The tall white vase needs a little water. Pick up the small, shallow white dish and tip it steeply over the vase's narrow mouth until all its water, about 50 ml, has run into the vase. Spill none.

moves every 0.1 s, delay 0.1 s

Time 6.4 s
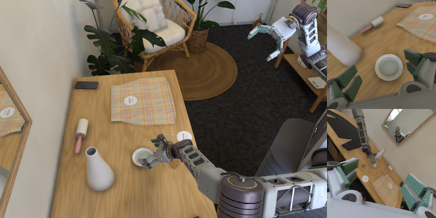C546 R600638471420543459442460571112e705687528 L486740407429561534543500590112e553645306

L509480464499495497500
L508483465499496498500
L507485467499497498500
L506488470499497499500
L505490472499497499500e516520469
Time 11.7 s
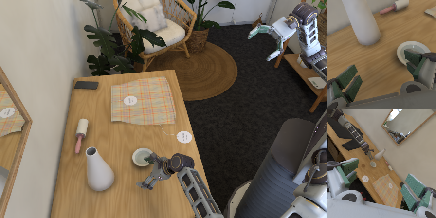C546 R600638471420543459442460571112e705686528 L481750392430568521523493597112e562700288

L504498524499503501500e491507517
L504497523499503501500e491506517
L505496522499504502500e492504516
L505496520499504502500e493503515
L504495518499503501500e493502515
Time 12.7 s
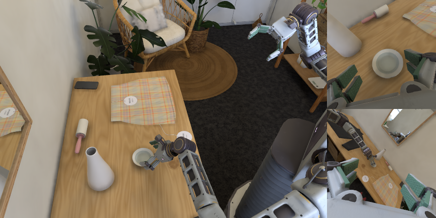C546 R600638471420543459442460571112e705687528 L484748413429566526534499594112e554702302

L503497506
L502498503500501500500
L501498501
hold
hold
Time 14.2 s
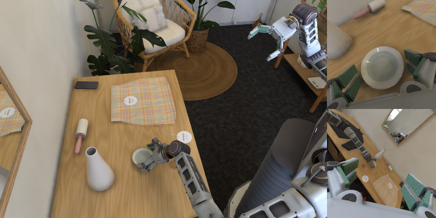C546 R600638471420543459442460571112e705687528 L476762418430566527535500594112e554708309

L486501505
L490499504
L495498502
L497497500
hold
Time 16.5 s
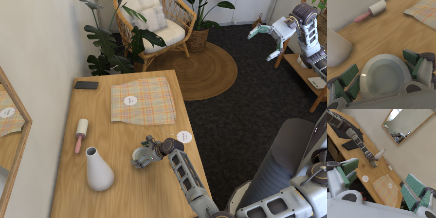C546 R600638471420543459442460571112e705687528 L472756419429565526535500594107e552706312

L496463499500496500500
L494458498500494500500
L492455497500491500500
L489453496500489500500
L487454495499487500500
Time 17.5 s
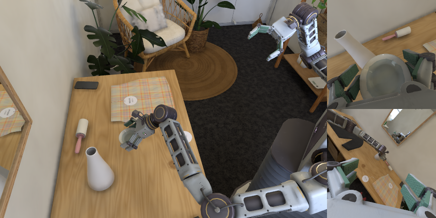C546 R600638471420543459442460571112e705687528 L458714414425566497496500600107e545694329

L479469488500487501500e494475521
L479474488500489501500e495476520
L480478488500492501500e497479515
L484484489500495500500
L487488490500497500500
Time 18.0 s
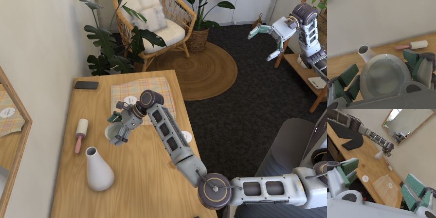C546 R600638471420543459442460571112e705686528 L446701408427566481475500597107e542682336

L492492493
L495493495
L498496497
hold
L501498499
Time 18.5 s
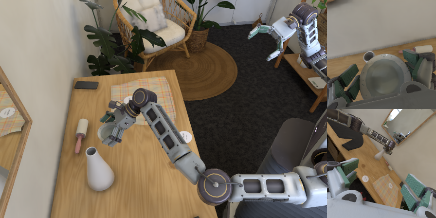C546 R600638471420543459442460571112e705686528 L442699406427566480474500597107e542681337

hold
hold
hold
hold
hold
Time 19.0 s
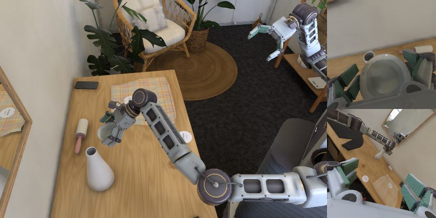C546 R600638471420543459442460571112e705686528 L442699405427566480474500597107e542681337

L501498500
L500498499
L497498498
L495498497
L492498497
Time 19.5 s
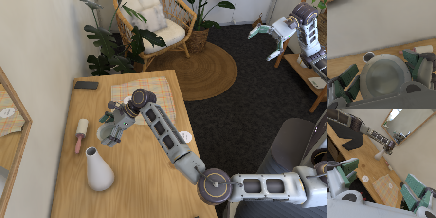C546 R600638471420543459442460571112e705686528 L440699405427566480474500597107e542681338

L490499495
L489501495502500500500
L489502495503500499500
L489502496503500499500
L491502497502500499500
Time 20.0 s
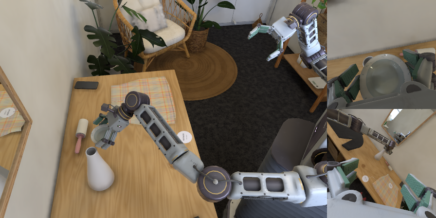C546 R600638471420543459442460571112e705686528 L434701403428567482474498596107e542680340

L494502497
L497501497501500500500
L499499498
L500498499
L501498500501500499500
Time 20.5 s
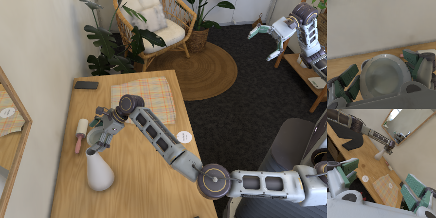C546 R600638471420543459442460571112e705686528 L430702402429568483473496596107e542680341

L502498500503500498500
L502498499504500498500
L502498499505500497500
L502498499505500497500
L501497499505500497500
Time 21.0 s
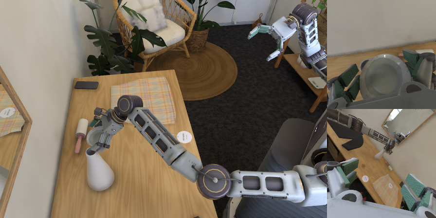C546 R600638471420543459442460571112e705686528 L430702402432572488473491596107e542680341

L501497499504500498500
L502497499504500498500
L502497499503500499500
L502497499502500499500
L502498500502500499500
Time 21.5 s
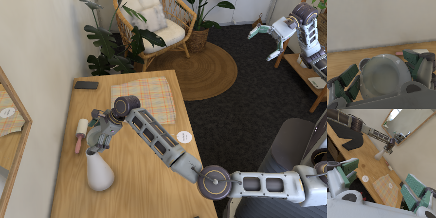C546 R600638471420543459442460571112e705686528 L430702402434575493473486595107e542680340

L501498500502500499500
L501498499502500499500
L502497499502500499500
L502497499502500499500
L502497499502500499500
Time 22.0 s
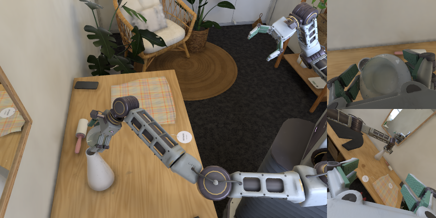C546 R600638471420543459442460571112e705686528 L430702402436577495472483595107e542680340

L502497500503500498500
L502497500503500498500
L501497499503500498500
L501497499504500498500
L502497500505500498500
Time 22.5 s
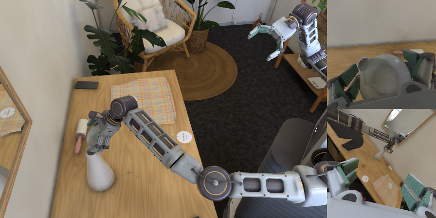C546 R600638471420543459442460571112e705686528 L430702402439579500472478593107e542680340

L502497499505500498500
L502497499505500497500
L502496499505500496500
L502495499507500496500
L501495499508500496500
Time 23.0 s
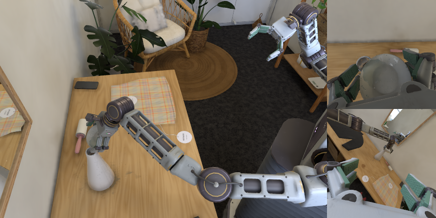C546 R600638471420543459442460571112e705686528 L430701401444582509470470591107e542679339

L501496498509500495500
L501495498510500495500
L501494498511500494500
L501495497511500493500
L501494497513500493500
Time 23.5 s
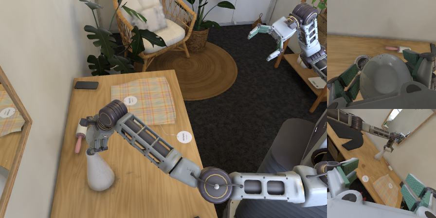C546 R600638470420543459442460571112e705686528 L430699400453585525466457584107e542678339

L500494497514500493500
L500494496514500492500
L500494496513500492500
L501495496512500494500
L501495497510500495500
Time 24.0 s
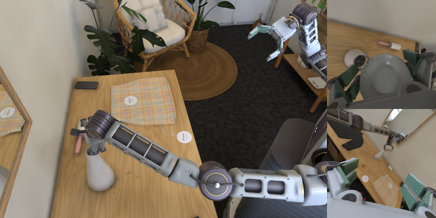C546 R600638471420543459442460571112e705686528 L428697399465581546459442571107e542674341

L501497496507500496500
L503497499505500497500
hold
L504497499
hold
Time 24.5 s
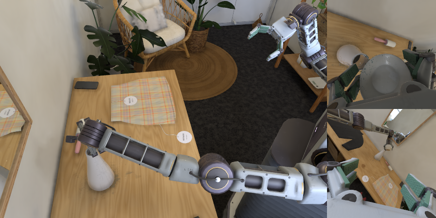C546 R600638471420543459442460571112e705686528 L428697398469579553456439566107e542671344

hold
hold
hold
hold
L505498500
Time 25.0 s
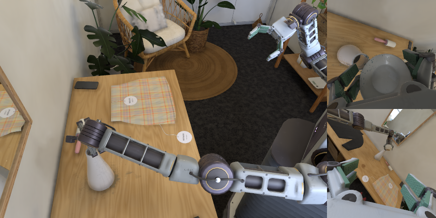C546 R600638470420543459442460571112e705686528 L428697398469579553456439566107e542671344

hold
L505498499
hold
hold
hold
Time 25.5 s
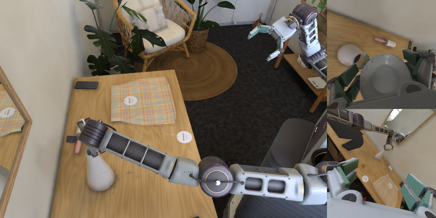C546 R600638470420543459442460571112e705686528 L428697398469579552456439566107e542672343

hold
hold
L505496501499500501500
L507495503498501502500
L511493507496504505500
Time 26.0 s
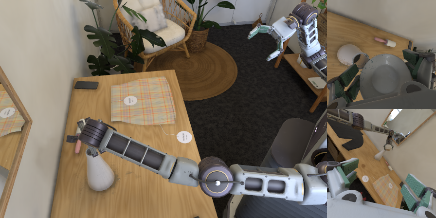C546 R600638471420543459442460571112e705686528 L429696398468579552457439567107e542674341

L515492510494506507500
L519493513492507509500
L522495514491508511500
L524500514490508511500
L524504513490508511500
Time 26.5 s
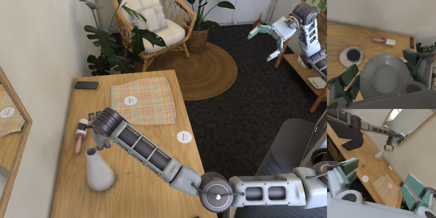C546 R600638470420543459442460571112e705687528 L439695405459581543478445581107e543683330

L525509513490509511500
L525512511490509511500
L525517510490508511500
L526521510490508511500
L525525509490508510500
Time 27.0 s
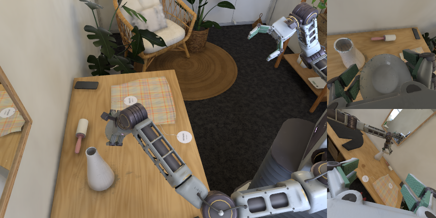C546 R600638471420543459442460571112e705687528 L452704412448578535502460592107e545690320

L524528508490508510500
L522531508490508511500
L522535507490508510500
L521538506491508510500
L519540506491508510500
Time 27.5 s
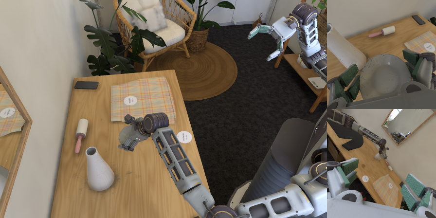C546 R600638471420543459442460571112e705687528 L464723416438573529522480596107e549696313

L517543505491507509500
L515545505492506509500
L513545504493506508500
L511545503494505506500
L508541502497503504500
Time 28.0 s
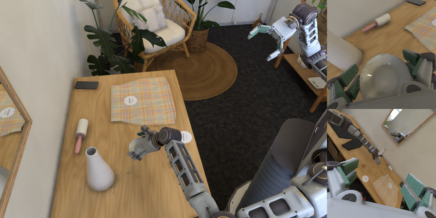C546 R600638471420543459442460571112e705687528 L471748419430566526534499594107e552704311

L506536501
L504527500500500500500
L502518500
L502510500
L501504499
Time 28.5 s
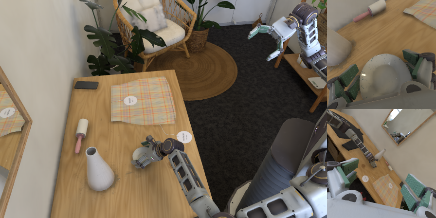C546 R600638471420543459442460571112e705687528 L472762419429566527535500594107e553710313

hold
L501499499
hold
hold
L501499500500500500510
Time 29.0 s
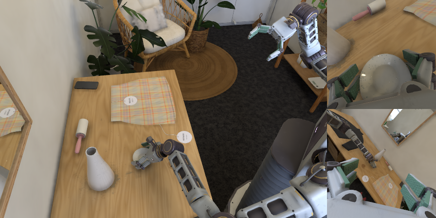C546 R600638471420543459442460571112e705687528 L472762419429566527535500594107e554710313

hold
hold
hold
L502497499
L503495499
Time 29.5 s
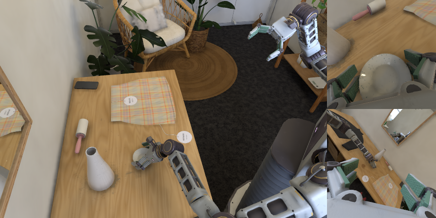C546 R600638471420543459442460571112e705687528 L472763419429566527535500594112e554710313

L505491498
L510481496
L513470494
L514460494
L512456495
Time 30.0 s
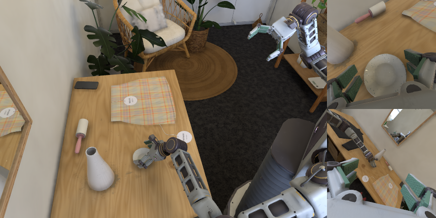C546 R600638471420543459442460571112e705687528 L478751417429566527535500594112e554706308

L509456497e496484495
L506463498
L504476499
L502487499
hold
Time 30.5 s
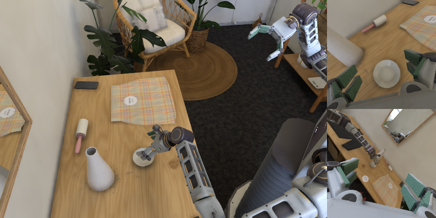C546 R600638471420543459442460571112e705686528 L481736416430566527535500594112e552700305

hold
hold
hold
hold
L499498500
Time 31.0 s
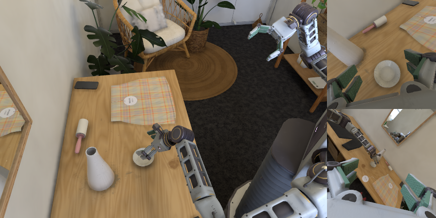C546 R600638471420543459442460571112e705686528 L481735416429566527535500594112e552700305

L498499500
hold
hold
L501498500
hold
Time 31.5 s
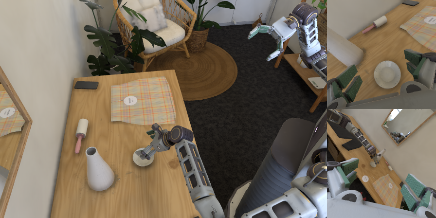C546 R600638471420543459442460571112e705686528 L480735416429566527535500594112e552700306

hold
hold
hold
hold
hold
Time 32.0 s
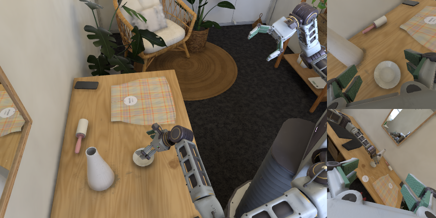C546 R600638471420543459442460571112e705686528 L480735417429566527535500594112e552700306

hold
hold
hold
hold
hold
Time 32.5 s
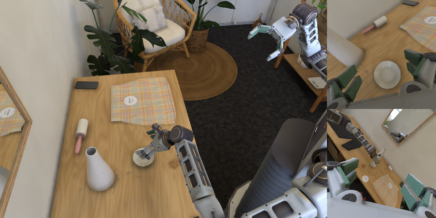C546 R600638471420543459442460571112e705686528 L480735417429566527535500594112e552700306

hold
hold
hold
hold
hold
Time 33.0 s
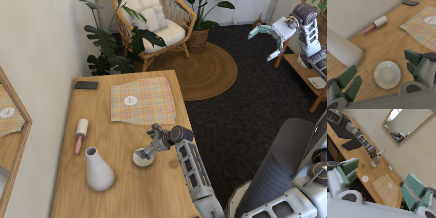C546 R600638471420543459442460571112e705686528 L480735417429566527535500594112e552700306

done
